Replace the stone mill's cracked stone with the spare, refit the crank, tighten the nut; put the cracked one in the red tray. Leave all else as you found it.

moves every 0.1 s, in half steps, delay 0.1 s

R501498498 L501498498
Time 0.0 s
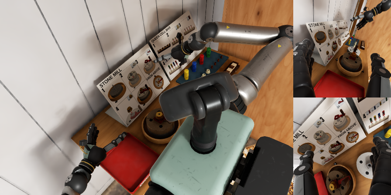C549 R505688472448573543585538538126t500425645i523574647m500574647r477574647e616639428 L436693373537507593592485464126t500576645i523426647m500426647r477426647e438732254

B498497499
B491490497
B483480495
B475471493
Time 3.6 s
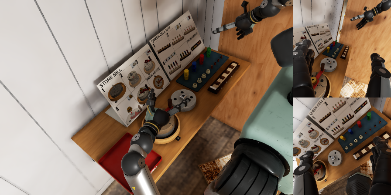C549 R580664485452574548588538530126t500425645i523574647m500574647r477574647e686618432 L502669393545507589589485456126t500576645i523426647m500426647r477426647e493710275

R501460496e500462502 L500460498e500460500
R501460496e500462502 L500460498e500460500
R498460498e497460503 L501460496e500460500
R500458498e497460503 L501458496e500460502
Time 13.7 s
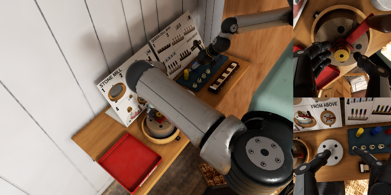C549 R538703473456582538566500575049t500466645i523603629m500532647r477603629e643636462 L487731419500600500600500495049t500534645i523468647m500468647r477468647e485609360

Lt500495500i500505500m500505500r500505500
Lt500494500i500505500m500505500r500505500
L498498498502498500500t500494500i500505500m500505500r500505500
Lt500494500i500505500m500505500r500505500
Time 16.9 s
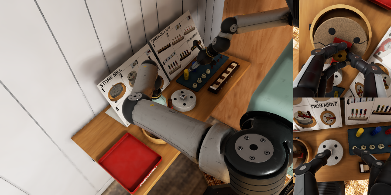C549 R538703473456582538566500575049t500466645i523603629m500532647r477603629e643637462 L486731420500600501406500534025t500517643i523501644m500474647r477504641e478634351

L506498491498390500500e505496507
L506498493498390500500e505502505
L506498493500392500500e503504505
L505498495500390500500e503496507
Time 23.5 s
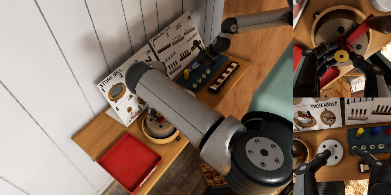C549 R538703473456582538566500575049t500466645i523603629m500532647r477603629e643637462 L488731419500600500600500496030t500523645i523484647m500475647r477482647e484610360

Li500506500r500505500
Li500506500r500505500
L501498496502498500500i500506500r500505500
Li500506499r500505500
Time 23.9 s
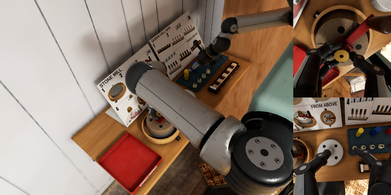C549 R538703473456582538566500575049t500466645i523603629m500532647r477603629e643637462 L487731419500600500600500496032t500524645i523490647m500475647r477487647e484610360

L503500497500498498500t500495499i500503498m500503499r500502499
L503500497500494498500t500487496i500507496m500507498r500506497
L503500497500490500500t500480492i500510494m500511497r500510495
L503498497500478500500t500479492i500512495r500512495
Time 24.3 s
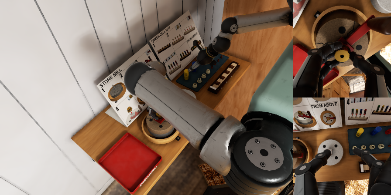C549 R538703473456582538566500575049t500466645i523603629m500532647r477603629e643637462 L487731419500600500600500499029t500523645i523491647m500477646r477488647e483610359

L503498497500462500500i500513494m500510497
L503498497500434498500
L500498498500406498500
L500498498500390498500r500513494
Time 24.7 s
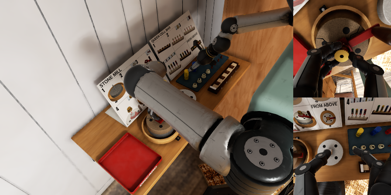C549 R538703473456582538566500575049t500466645i523603629m500532647r477603629e643637462 L487731419500600500596500529027t500522644i523491647m500478646r477488647e482613358

L500498498500388498500
L500498498500390500500
L500498498500392500500
L500498498502392498500
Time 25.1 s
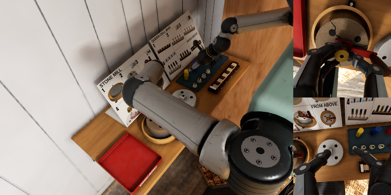C549 R538703473456582538566500575049t500466645i523603629m500532647r477603629e643637462 L487731419500600499543501590027t500522644i523491647m500478646r477488647e480620356

L500498498502390498500
L500498498500388500500
L500498498500390500500
L498498498502390500500
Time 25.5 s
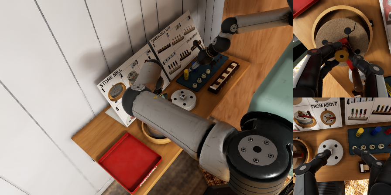C549 R538703473456582538566500575049t500466645i523603629m500532647r477603629e643637462 L487731419500600499462501593027t500522644i523491647m500478646r477488647e479627353

L498498498502390500500
L499498496500390500500
L499498496500390500500e502510498
L499498496500390500500e501496504
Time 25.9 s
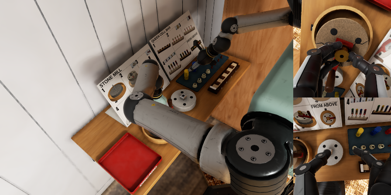C549 R538703473456582538566500575049t500466645i523603629m500532647r477603629e643637462 L487730419500600499406501534027t500522644i523491647m500478646r477488647e479634351

L499498496500390502500
L499498496500392502500e502500500
L499498496500390502500e502496500
L499498496500390502500e503498505
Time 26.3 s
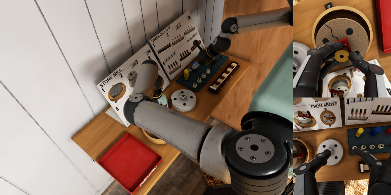C549 R538703473456582538566500575049t500466645i523603629m500532647r477603629e643637462 L487730419501600500412500453027t500522644i523491647m500478646r477488647e478634351

L500498498500390500500i500513494m500513496r500502500e503496505
L500498498500390500500e505500507
L500498498500390502500e505502505
L502498500500392502500t500482493i500501501m500517496r500502500e507500508
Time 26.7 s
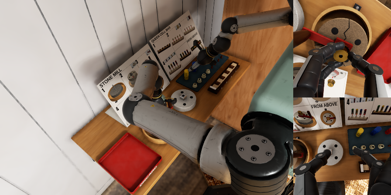C549 R538703473456582538566500575049t500466645i523603629m500532647r477603629e643637462 L487730419501600500476500403026t500520644i523500643m500476646r477496643e478633351

L502498500500390500500t500482492i500495503m500518495e505502505
R500498498 L502498500500388500500
L500500500500398500500
L498500500500436500500i500501500
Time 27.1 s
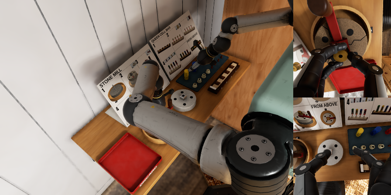C549 R538703473456582538566500575049t500466645i523603629m500532647r477603629e643637462 L488730419500600500555500417026t500519644i523500644m500476646r477497644e478635350

Li500506497m500517495
hold
hold
Lt500491497i500499500m500509498r500501500
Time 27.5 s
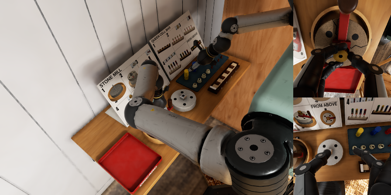C549 R538703473456582538566500575049t500466645i523603629m500532647r477603629e643637462 L488730419500600500577500436026t500519644i523503642m500476646r477497644e478637350

L498498498500504500500t500500501i500496502m500501500r500501500
L498498498500510500500t500501500m500499500r500499500
L498500498500516500500i500496502
L498500498500524500500t500500499i500497501m500499500r500498500
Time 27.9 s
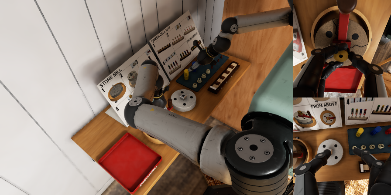C549 R538703473456582538566500575049t500466645i523603629m500532647r477603629e643637462 L488730419500600500575500433029t500521645i523501643m500475646r477498644e478637350

L500498498500538500500t500500499i500497501m500498500r500497500e503476513
L500498498500568500500t500504500i500492501m500495500r500494501
L499496496500596500500t500509500i500483502m500491500r500484502e502468511
L499498496500606498500t500512500i500480502m500492500r500475502
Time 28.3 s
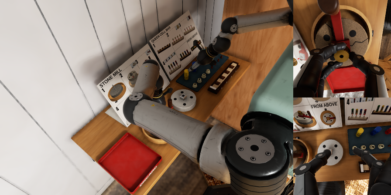C549 R538703473456582538566500575049t500466645i523603629m500532647r477603629e643637462 L487731419500600500549500413033t500523644i523498644m500473646r477495644e478633351

L498498498500610498500t500508500i500480502m500495500r500480502e505468513
L499498496502610500500t500503500m500499500r500489501
L500496498502608500500t500499500m500501500
L500498498500608500500t500497500i500496500m500502500
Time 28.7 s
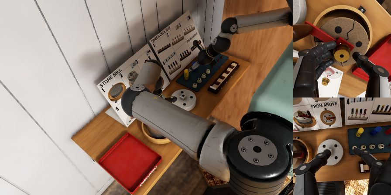C549 R538703473456582538566500575049t500466645i523603629m500532647r477603629e643637462 L487730419500600500469500405049t500533645i523476646m500466646r477473646e478626353

L500498498500610500500t500497500m500503500
L498498498502610500500m500503500
L500498498502610500500m500503500
L500498498500608500500m500503500
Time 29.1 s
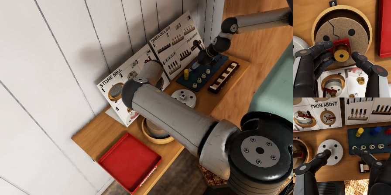C549 R538703473456582538566500575049t500466645i523603629m500532647r477603629e643637462 L487731419500600500409500459044t500530645i523473647m500469646r477473646e479620355

L500498498500608500500m500503500
L500498498502608500500e508488508
L500498498502610500500e503502503
L501498496500610500500e503508503
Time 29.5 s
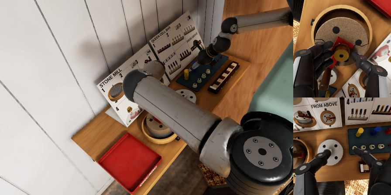C549 R538703473456582538566500575049t500466645i523603629m500532647r477603629e643637462 L487730420500600500408500540041t500530645i523472646m500472646r477473646e481615357

L501498496500610500500e503508505
L502498498502610500500e503502507
L502498498502610500500e505498505
L503498497500610500500e507502506
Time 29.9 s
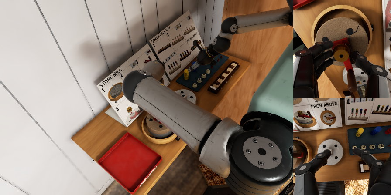C549 R538703473456582538566500575049t500466645i523603629m500532647r477603629e643637462 L487731420500600500467500595040t500530645i523472646m500472646r477473646e481615357

L501498496500608500500e503508503
L501498496502608500500e500504502
L501498494502610500500e502496502
L501498496500610500500e505502503
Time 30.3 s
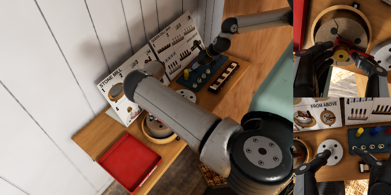C549 R538703473456582538566500575049t500466645i523603629m500532647r477603629e643637462 L488731420500600500549500587040t500530645i523472646m500472646r477473646e481615358

Re494496501 L501498496500610500500e505504503
L501498494500610500500
L499496496502602500500
L503502495500564500500
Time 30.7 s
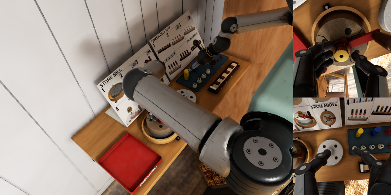C549 R538703473456582538566500575049t500466645i523603629m500532647r477603629e643636463 L487730419500600500597500523040t500530645i523472646m500472646r477473646e482613358

L501498496500522500500
hold
hold
hold
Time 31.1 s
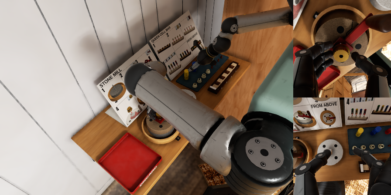C549 R538703473456582538566500575049t500466645i523603629m500532647r477603629e643636463 L488731419500600500600500494040t500530645i523472646m500472646r477473646e483611359

hold
Lt500497500i500503500m500503500r500503500
Lt500495500i500505500m500505500r500505500
L500498498500498500500
Lt500496500i500505500m500505500r500505500
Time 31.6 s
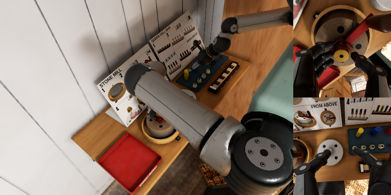C549 R538703473456582538566500575049t500466645i523603629m500532647r477603629e643636463 L488731419500600500600500495036t500528645i523474646m500474646r477475646e483611359

Lt500496500i500505500m500501500r500505500
Lt500496500i500505500m500499500
Lt500496500i500505500m500499500r500505500
L501498496500498500500t500501500i500505500r500505500
